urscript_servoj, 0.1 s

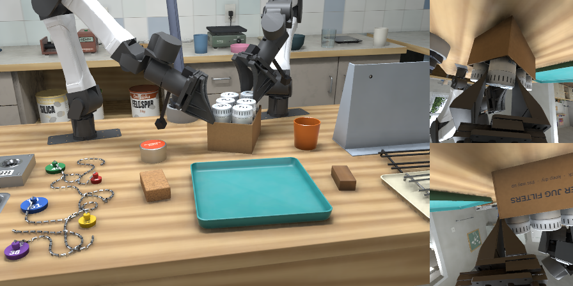R joints 53 -13 148 -18 85 -3, 276 7 84, 47 76 -45, -86 52 -1, 2. L joints 33 -42 141 48 63 -35, 194 149 106, 17 -65 -75, 97 24 1, 51. Camera 1230 -277 426, -89 27 -38, 30 95 -1
servoj([0.9271, -0.2272, 2.5786, -0.3166, 1.4865, -0.0536]) # right
rq_move(248) # right
servoj([0.5714, -0.7328, 2.4536, 0.8406, 1.1008, -0.6178]) # left
rq_move(80) # left

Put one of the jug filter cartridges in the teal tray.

rq_move(255) # right
servoj([0.5716, -0.7137, 2.3446, 0.9328, 1.1025, -0.6167]) # left
rq_move(91) # left
